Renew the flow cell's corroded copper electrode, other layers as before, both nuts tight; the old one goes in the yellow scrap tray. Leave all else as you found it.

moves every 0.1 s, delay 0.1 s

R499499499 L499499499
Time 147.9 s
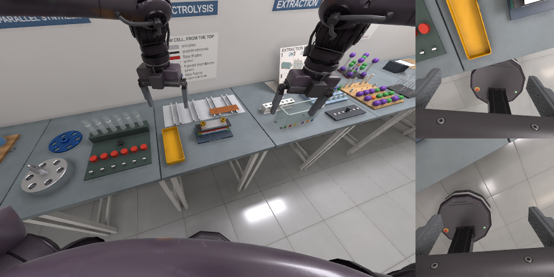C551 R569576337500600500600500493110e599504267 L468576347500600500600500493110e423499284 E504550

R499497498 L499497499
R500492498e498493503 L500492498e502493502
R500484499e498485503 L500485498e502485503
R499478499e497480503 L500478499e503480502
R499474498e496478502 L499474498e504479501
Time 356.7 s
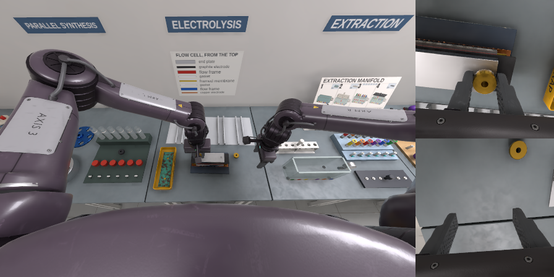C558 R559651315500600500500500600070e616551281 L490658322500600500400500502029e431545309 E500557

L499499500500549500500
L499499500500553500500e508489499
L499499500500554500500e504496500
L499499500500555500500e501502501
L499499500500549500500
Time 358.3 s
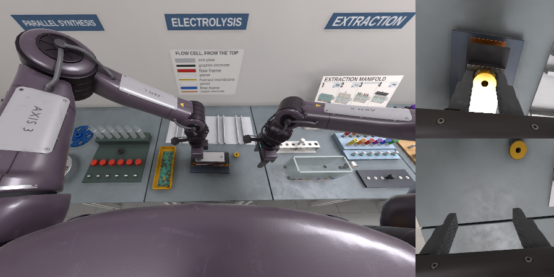C558 R559649315500600500500500600070e616550281 L490656322500600500497500600028e435538308 E500557

L499499499500544500500e501499500
L499499499500553500500e501500500
L499499499500551500500
L499499499500532500500
L499499499500512500500
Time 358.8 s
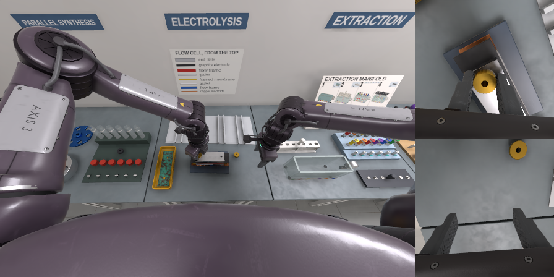C558 R559649315500600500500500600070e616550280 L490656322500600500563500578028e436536308 E500557

hold
hold
L499499499500502500518
hold
hold
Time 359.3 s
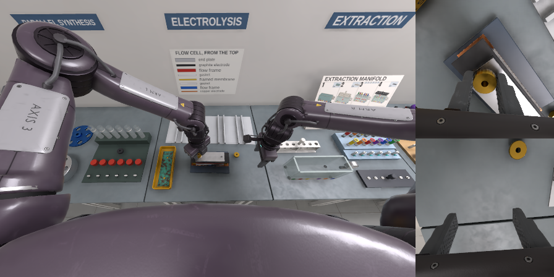C558 R559648315500600500500500600070e616550280 L490656322500600500571500571028e437535308 E500557

hold
hold
hold
R499499499500499500500
R497499500500493500500 L499496499
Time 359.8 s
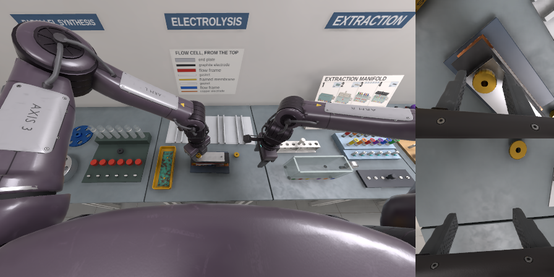C558 R559649315500600500500500600070e616550280 L490656322499600500571500570046e437535308 E500557

R496499502500485500500 L499492499
R493499504500475500500 L499488499
R491499506500468500500 L498485499
R490499507501463500500e489495512 L494483498500499500500
R490499507501460500500e489492512 L488484498500497500500
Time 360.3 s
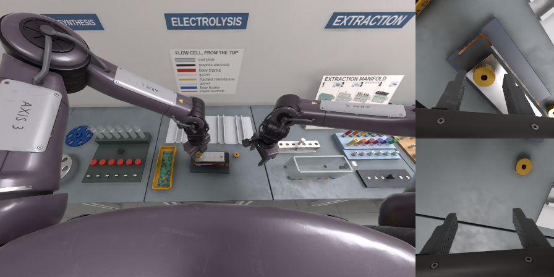C558 R556648317500600500465500594070e614549283 L490651322499600500571500570046e436532307 E500557

R490499506500460500500e488495512 L478491496500495499500
R490499507500460500500e488495512 L468498495500493499500e468506494
R489499507500459500500e488494512 L460501495500492500500e459514492
R489499507501459500500e487494511 L455502495500491500500e453516487
R490500507501460500500 L454502494500490500500e455515483
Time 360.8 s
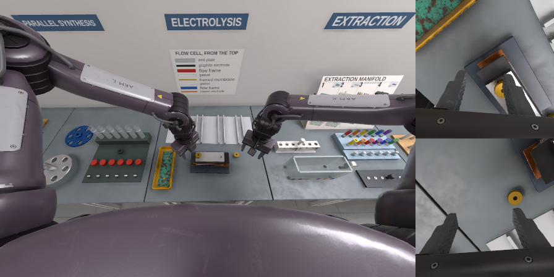C558 R551649322500600500409500542070e608546289 L477648320500600500564500577046e420532303 E500557

R490499507500460500500 L454502493500490500500e456517479
R490499506500459500500 L459501494500491500500e459519477
R491499507500459500500 L465502495500493501500e467516479
R491499507500459500500 L474501496500495501500
R491500507501460500500 L483500498500496500500e487506489
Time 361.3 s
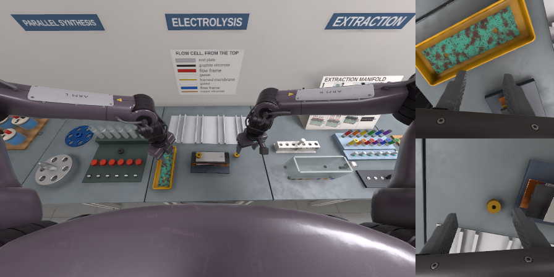C558 R546649326500600500406500466070e602542295 L454649318500600500549500587046e396541291 E500557

R492501507501461500500 L492500499e494504495
R492504506500464500500 Le500503500
R494513505500470500500
R496522503500478500500
R497530501500487501500e493523507
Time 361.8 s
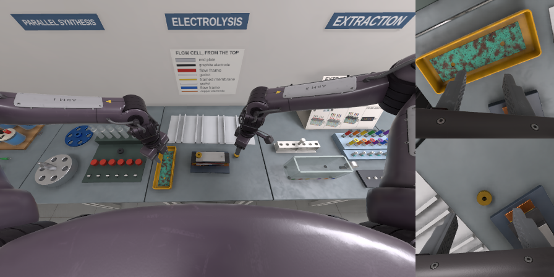C558 R541652330500600500450500413070e594540299 L449649317500600500546500589046e392542288 E500557

R499536500500495501500e497533505
R501531499500499500500e498533503
R501520499
R500509499 L500499498
hold
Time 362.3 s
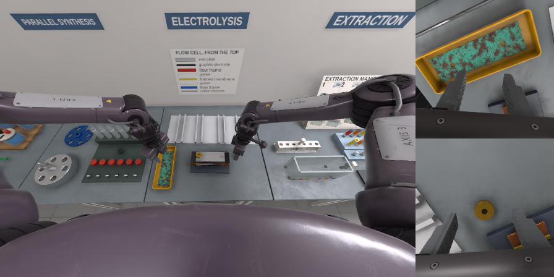C558 R541667331500600499461499408070e592553301 L449648317500600500546500589046e392542288 E500557

hold
hold
R501500499
hold
R502500499 L501499499
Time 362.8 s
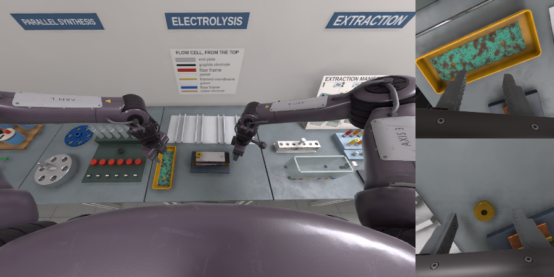C558 R541668331500600500461500408070e592553301 L449648317500600500546500589046e392542288 E500557

R502500499 L502499499
hold
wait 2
R500500499500500500476
R500501499
R500503499
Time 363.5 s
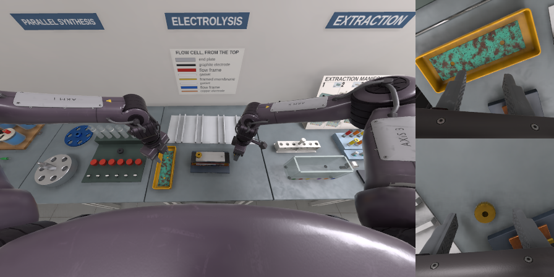C558 R541668331500600500461500408070e592553301 L450648317500600500546500589046e393542288 E500557

R500504499
R501504498
R501504498
R500504499
R500504499
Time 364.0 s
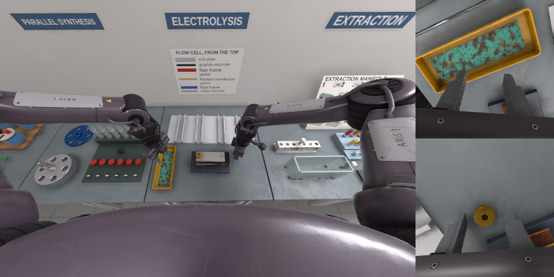C558 R541671331500600500461500408046e592555301 L450648317500600500546500589046e393542288 E500557

R500504499
R500504500
R501504499
R501504499
R501503499
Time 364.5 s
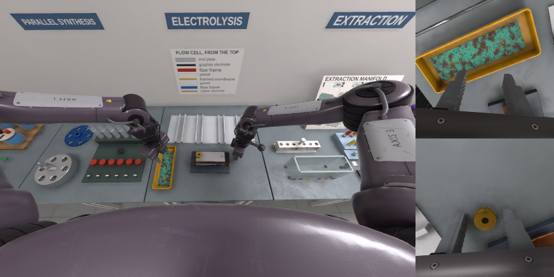C558 R541673331500600500461500408046e591556302 L450648317500600500546500589046e393542288 E500557

hold
hold
R500499499
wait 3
R500499499
hold
R500498499
hold
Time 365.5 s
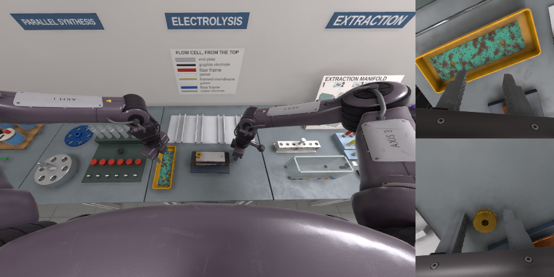C558 R541674331500600500461500408046e591557302 L450648317500600500546500589046e393542288 E500557

hold
R500500499500500500460
R500500499500499500460
R500500498500499500460
hold
R501499499501501500460
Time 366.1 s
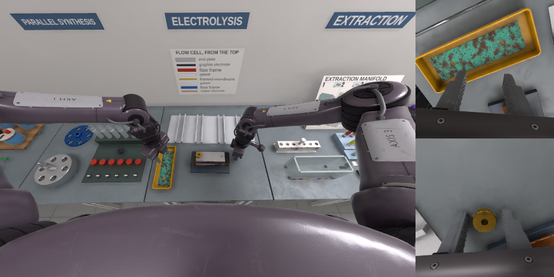C558 R541674331500600499462500407035e590557302 L450648317500600500546500589046e393542288 E500557

R501499499501500500470
R500499499500500500500
hold
hold
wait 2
R500489499
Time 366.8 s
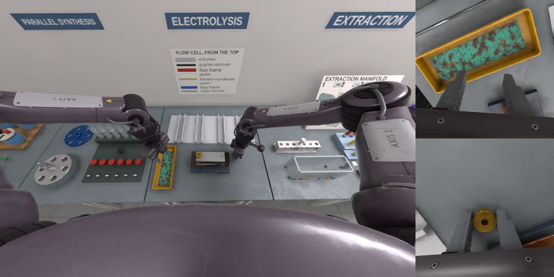C558 R541674331500600500461500408029e591557302 L450648317500600500546500589046e393542288 E500557

R500478499
R500468499
R500461498500498500500
R497459497500493500500
R493463496500487500500
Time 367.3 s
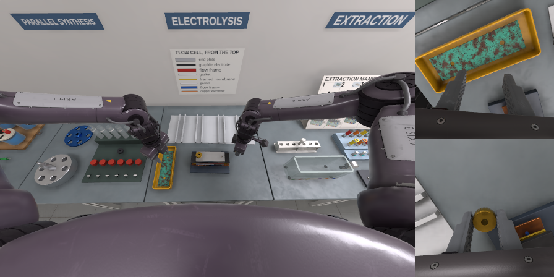C558 R541661331500600500463500407029e594549300 L450648317500600500546500589046e392542288 E500557

R489474494499479500500
R485485492499472500500
R481493491500467500500
R480497490501464500500e482491508
R479499489500463500500e479492509
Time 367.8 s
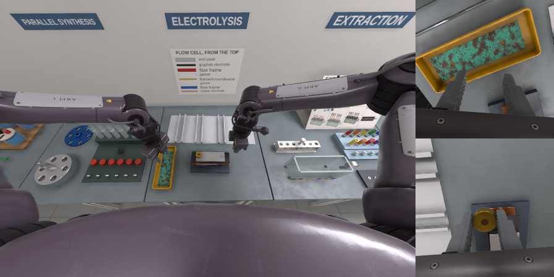C558 R534649328500600500506500400029e591541301 L450648317500600500546500589046e393542288 E500557

R479500490500463500500e479492508
R480500490500464500500
R482499490500466500500
R485499492500471501500
R488501493500478501500
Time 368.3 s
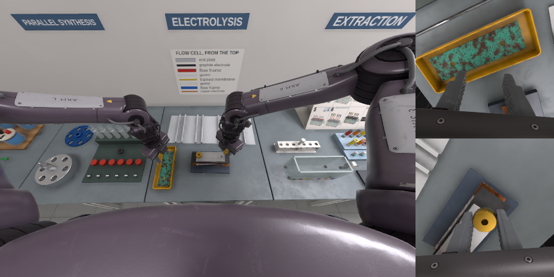C558 R522649323500600500569500428029e581537305 L450649317500600500546500589046e393542288 E500557

R493505495500486500500
R497508497500493500500
hold
R501501499
R501499499500500500500 L501499499
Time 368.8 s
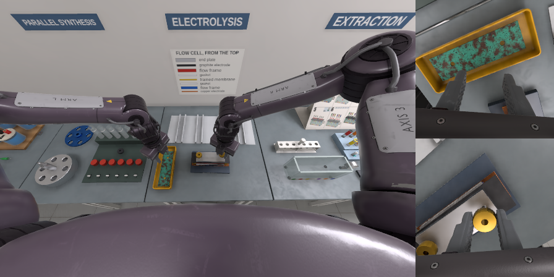C558 R518652321500600500584500446029e576537306 L450649317500600500546500589046e393542288 E500557

hold
R501500499
R501501499
R501502499
R501503499
R501503499
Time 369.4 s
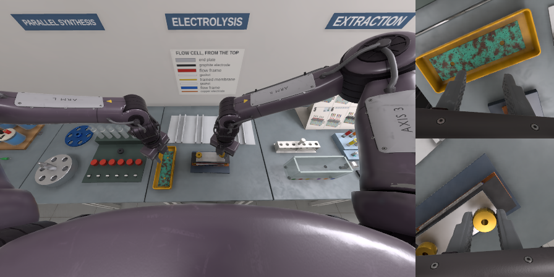C558 R518653321500600500584500446029e576538306 L450649317500600500546500589046e393542288 E500557

R501503499
R501504499
R501504499
R501503499
R501499499
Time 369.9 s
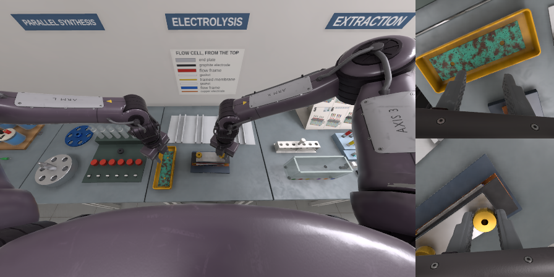C558 R518655321500600500584500446029e576539307 L450649318500600500546500589046e393542288 E500557

hold
hold
hold
hold
hold
R501499499500523500500
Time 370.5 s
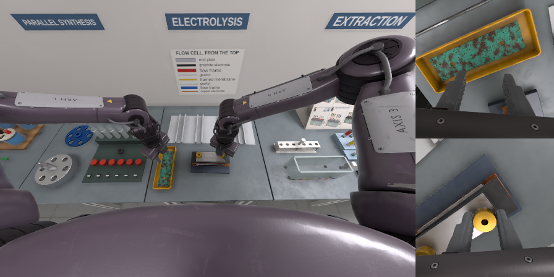C558 R518655321500600500584500446029e576539307 L450649317500600500546500589046e393542288 E500557

R501499499500546500500
R501499499500553500500
R501499499500553500500
R501499499500554500500
R501499499500554500500
